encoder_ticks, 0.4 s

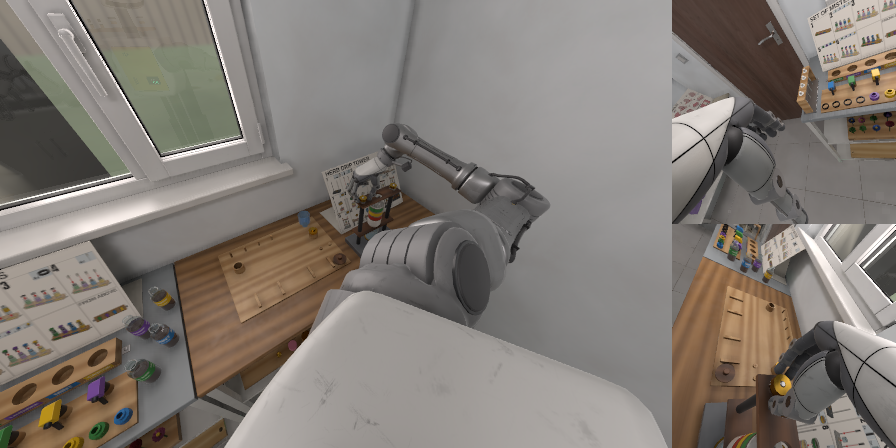R joints -44 62 51 102 103 -76 -51, 256 -710 278, 0 -1 -100, 88 47 0, 30, tips 15 27 134, 26 73 135, 7 74 136, -11 44 64. L joints -3 56 28 134 61 -96 22, 451 510 373, 0 0 -100, -100 0 0, 104, tips 9 10 133, 25 -112 135, 6 -113 135, -11 -113 131. Torso joints 811. Base. Head -66 44. Camera 84 -76 774, 29 -66 -70, -91 -40 0
1547,2749,2633,3209,3219,1183,1471,30,15,27,134,26,73,135,7,74,136,-11,44,64,2015,2683,2369,3573,2738,955,2298,104,9,10,133,25,-112,135,6,-113,135,-11,-113,131,811,0,0,2048,1295,2549

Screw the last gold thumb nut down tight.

1678,2876,2508,3023,3349,901,1009,23,16,32,134,26,70,135,7,70,136,-11,43,71,2015,2683,2369,3573,2737,955,2298,104,9,10,133,25,-112,135,6,-113,135,-11,-113,131,811,0,0,2048,1296,2549
